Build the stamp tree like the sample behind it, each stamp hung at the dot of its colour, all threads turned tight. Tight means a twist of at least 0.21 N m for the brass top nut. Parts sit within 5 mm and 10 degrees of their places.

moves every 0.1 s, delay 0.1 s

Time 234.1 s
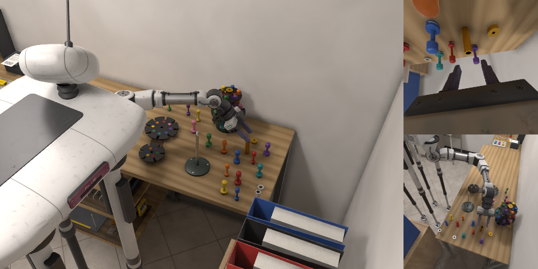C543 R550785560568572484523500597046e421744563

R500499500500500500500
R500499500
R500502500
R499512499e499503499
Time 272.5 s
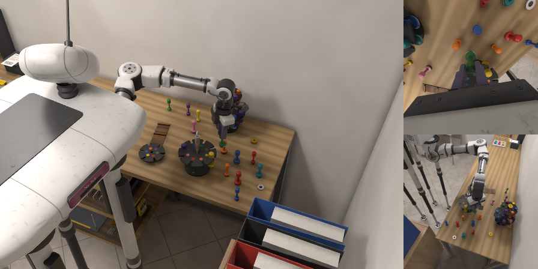C543 R519776546497600499537500407021e433712563

R488527503496499509500
R490518506497499507500e504505500
Re501501500
hold
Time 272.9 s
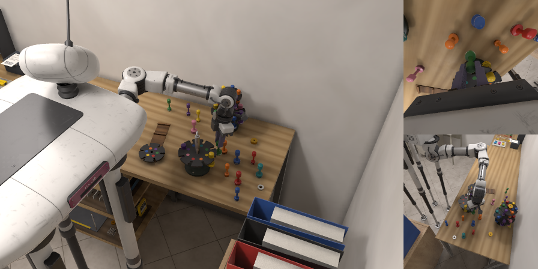C543 R516784547488599495538500407021e434715563

hold
R492501498
R485502495
R482502494
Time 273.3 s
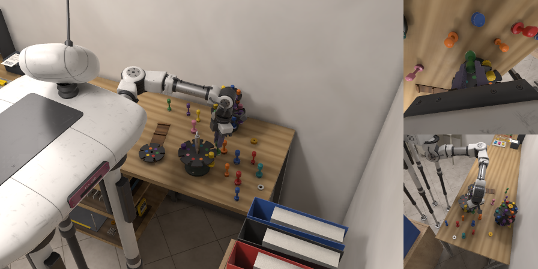C543 R513784546488599495538500407021e432716563

R485502494
R490502496
R495503497500500501517
R498503499
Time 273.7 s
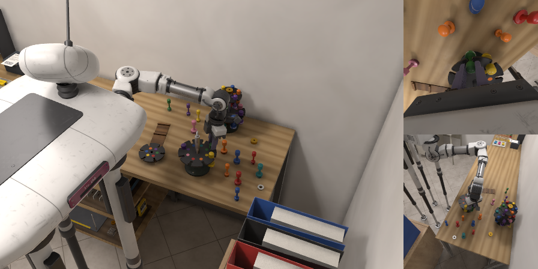C543 R509785544488599495538500407021e428716564

R499503500
hold
hold
hold
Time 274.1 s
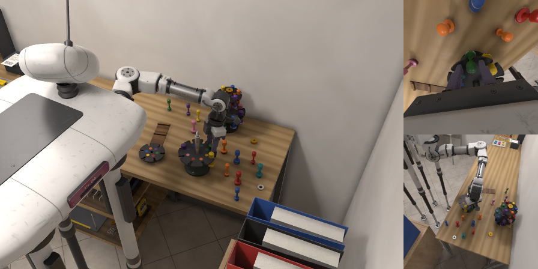C543 R508786544488599495537500407038e428716564

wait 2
R500489500e499491499
R502480500500499500500e501487498
R513478500500497500500e511489497
R528485500500493500500e524495496
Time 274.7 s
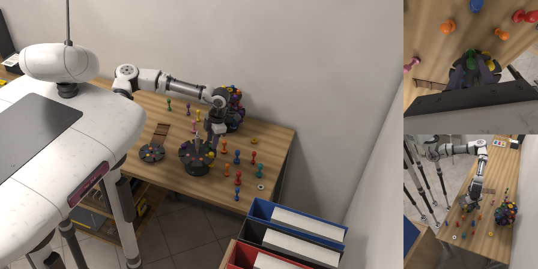C543 R510780545488599495539500408038e429713563

R545495501500489500500e542500493
R556505502500486500500e551507490
R553517501500486500500e549515489
R542525501500488500500e537518490
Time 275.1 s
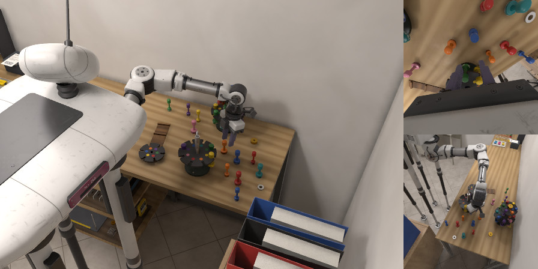C543 R530781545488599493555500416038e448715559

R524519501500492499500e520511494
R509508501
hold
hold
